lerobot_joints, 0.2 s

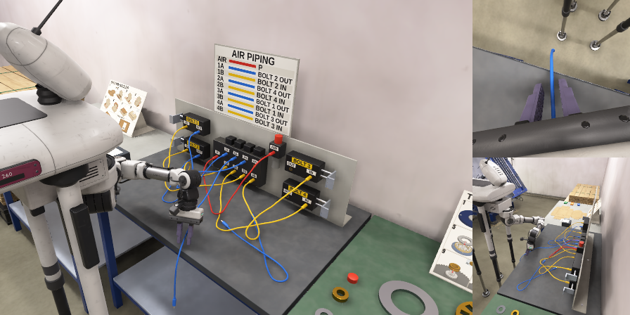R joints -57 74 93 140 -95 -94 66, 475 -112 874, -28 -15 -95, -49 87 1, 25. Torso joints 649. Base. Camera -150 -853 1705, 69 57 -46, 65 -76 4
{"j1.pos": -56.8, "j2.pos": 73.6, "j3.pos": 92.8, "j4.pos": 140.3, "j5.pos": -94.7, "j6.pos": -93.8, "j7.pos": 65.9, "grip.pos": 23, "t1.pos": 648.8, "forward.pos": 0.0, "left.pos": 0.0, "turn_left.pos": 0.0}

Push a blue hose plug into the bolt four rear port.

{"j1.pos": -56.8, "j2.pos": 73.6, "j3.pos": 92.8, "j4.pos": 140.3, "j5.pos": -94.7, "j6.pos": -93.8, "j7.pos": 65.9, "grip.pos": 1, "t1.pos": 648.8, "forward.pos": 0.0, "left.pos": 0.0, "turn_left.pos": 0.0}
